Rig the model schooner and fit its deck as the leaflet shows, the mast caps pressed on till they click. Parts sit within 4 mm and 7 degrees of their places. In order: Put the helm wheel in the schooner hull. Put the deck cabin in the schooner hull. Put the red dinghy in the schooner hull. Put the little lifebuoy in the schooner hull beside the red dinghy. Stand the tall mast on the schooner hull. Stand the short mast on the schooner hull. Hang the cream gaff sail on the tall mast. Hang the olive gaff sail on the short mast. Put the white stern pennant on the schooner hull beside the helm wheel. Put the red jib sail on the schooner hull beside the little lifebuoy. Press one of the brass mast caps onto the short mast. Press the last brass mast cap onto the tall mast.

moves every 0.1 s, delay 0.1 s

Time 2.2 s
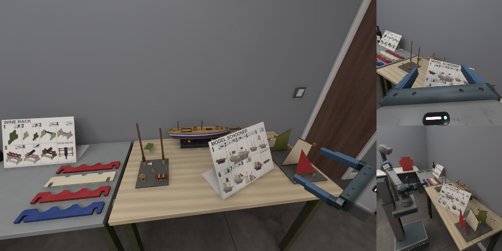C530 R579570319451507587581467548110e536530232 E493530

hold
E500510
E500534
E500562
E500579
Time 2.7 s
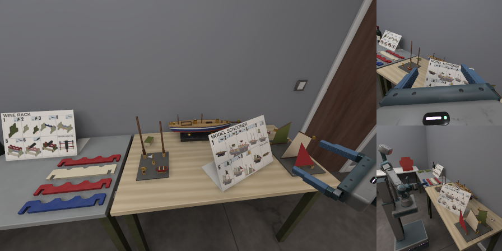C534 R579568320451507587581467548110e536528233 E493534

E500574
E500549
hold
hold
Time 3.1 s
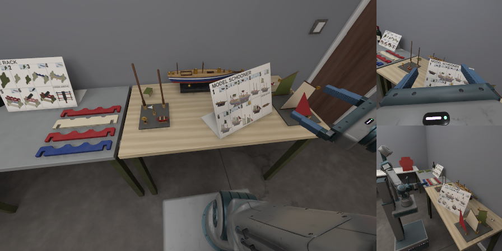C551 R578561324451507587581467548110e536520237 E493550

hold
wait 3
R500499500
R500496500e500496500
R500490500e500489500
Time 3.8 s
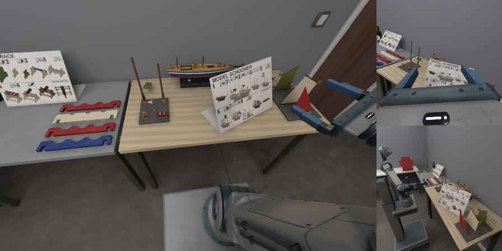C551 R578560324451507587581467548110e536520237 E493551

R500483500e500482501
R500478500e500479499
R500473500e499479497
R500473500e498479497
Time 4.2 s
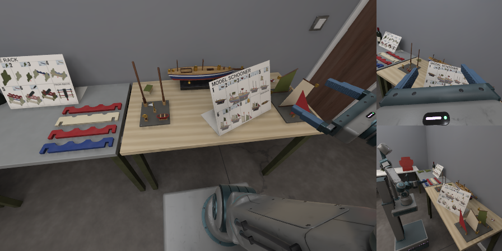C551 R579560324451507587581467548110e536520236 E493551

R500477500e499479499
R500480500e500479500
R500480500e500479500
R500479500e500479500
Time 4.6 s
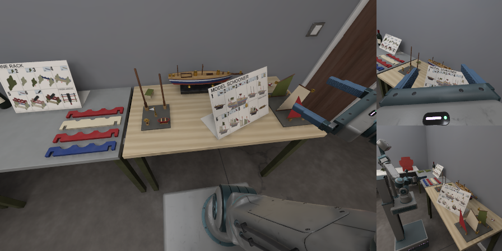C551 R579559324451507587581467548110e535521236 E493551

R500480500e500479501
R500479500e500479500
R500479500e500479500
R500480500e500479500
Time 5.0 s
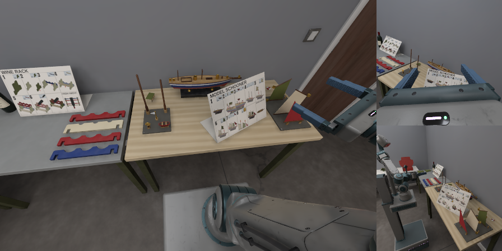C551 R578559324451507587581467548110e535519236 E493551

R500481500e500479501
R500483500e501479502
R500488500e502481503
hold
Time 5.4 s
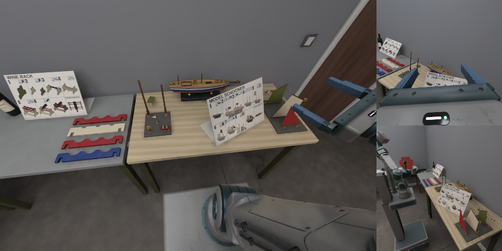C551 R579559324451507587581467548110e535520236 E493551

hold
hold
hold
hold
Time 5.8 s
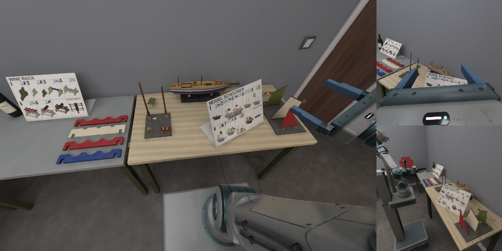C551 R579561324451507587581467548110e536520237 E493551

R498500509499499500460
R496500520498497500460
R492501534496496499460
R488501543495495498460
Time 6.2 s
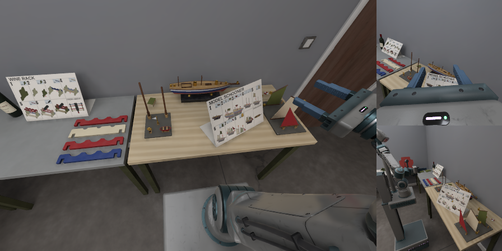C551 R577561332448510585579469552070e537519243 E493551

R482501547495493498460
R478501549494493498460
R474502549494493498500
R470501546494493498485
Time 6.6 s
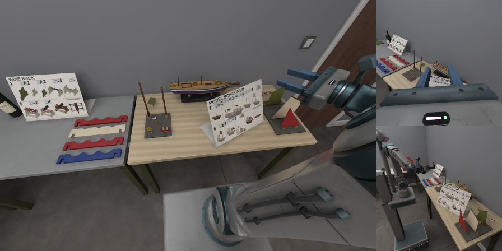C551 R568562352440519577572472563030e538516258 E493551

R467501543494493498500
R465501541494492498500
R462502538494492497500
R459502537494492497500
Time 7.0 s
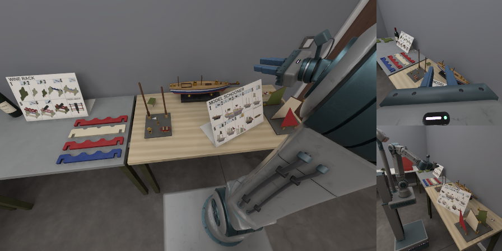C551 R555562368432527569564475573028e537516267 E493551

R457501534494493496500
R456501531494493496500
R454504528494492496500
R453507526494492496500
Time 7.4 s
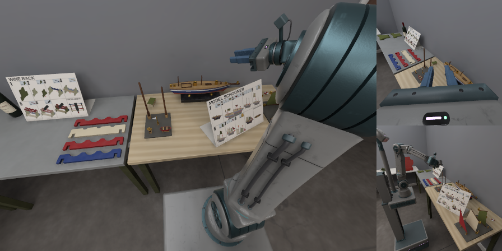C551 R533563384426538556552480583028e533517279 E493551

R452513523494492496500
R453519519495492495500
R455526515495492495500
R457531513495492495500
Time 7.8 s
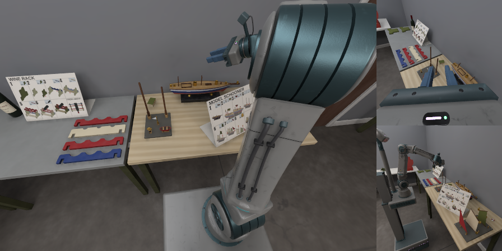C551 R513571393423547543540484590028e527519289 E493551

R460536510495492495500e480509526
R463540508495492494500
R466544506495492494500
R469546504496493494500
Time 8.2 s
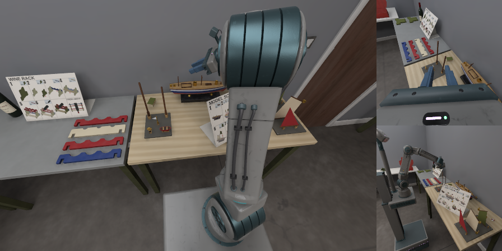C551 R497588397423556529528489595028e519523300 E493551

R471547503496493494500
R471547501496492494500
R471547501496492494500
R471547501497493494500
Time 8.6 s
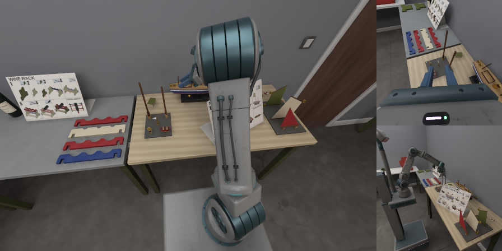C551 R486606397425564519518492598028e514528309 E493551

R471547500497493493500e476520521
R471547499497494493500e474522520
R470547499497494494500
R470546498498493494500
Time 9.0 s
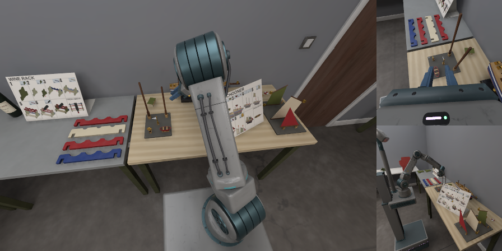C551 R471629397431572507506496600028e502539320 E493551

R471546498499493493500
R470546497499494493500
R470546496499494494500
R470546495499494495500e473529512
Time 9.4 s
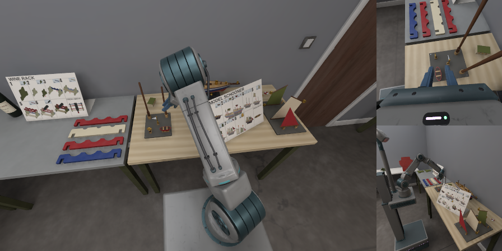C551 R458649396437578499495498600028e492550327 E493551

R471546495499495495500
R470544494499496495500
R474538495500497496500
R479531495
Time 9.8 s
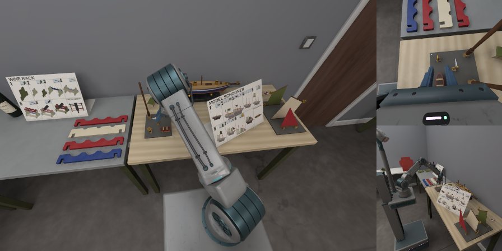C551 R446668394443582493489500599028e482562331 E493551

R486521497
R492512498
R496505499
R498503499
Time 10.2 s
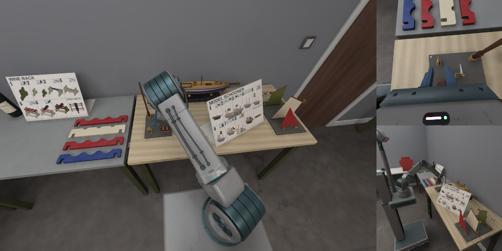C551 R441675393443582494489500599028e480566332 E493551

hold
hold
hold
R496505499
R492512497
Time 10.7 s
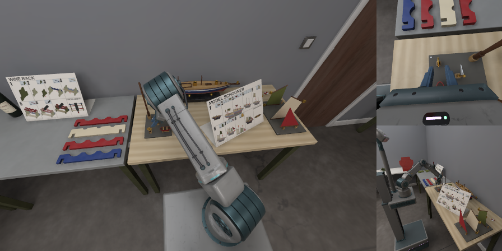C551 R441675393443582494489500599028e479566332 E493551

R489517497500501500500
R488517497
R488517497e491514501
R489516499e492514501
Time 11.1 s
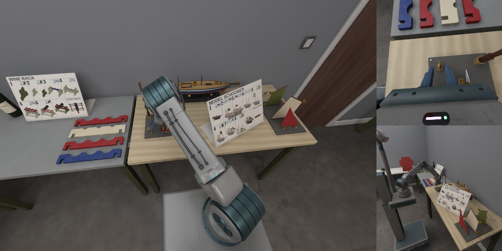C551 R435683391443582494490500599028e476572333 E493551

R491513499e494512502
R494509499
R496504499
hold
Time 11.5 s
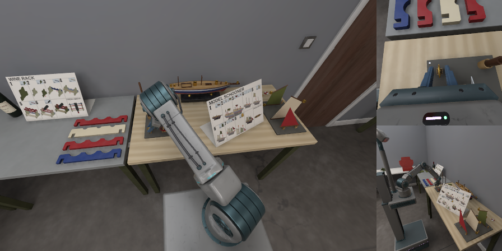C551 R432687391443582494490500599028e474576334 E493551

R500500500
R501500500500500501485
hold
hold
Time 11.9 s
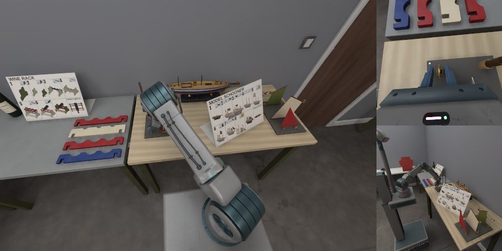C551 R432687391443582494490500600013e475576334 E493551

hold
R500500500500500500487
hold
hold
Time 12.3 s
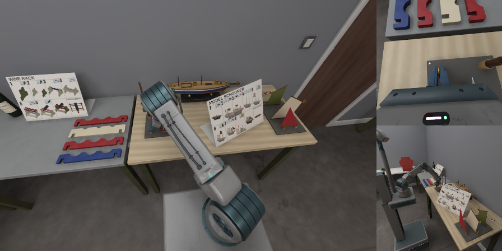C551 R432687391443582494490500600005e475576334 E493551

hold
R500499500
R500496500
R500492500
R500487500
R500485500
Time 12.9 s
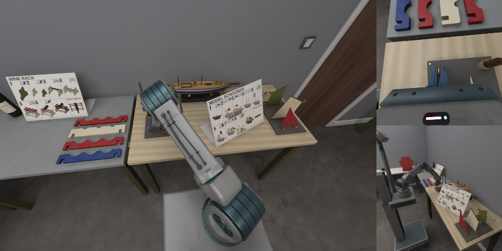C551 R432684391443582494490500600005e475573333 E493551

R500484500
R500485500
R500491500
hold
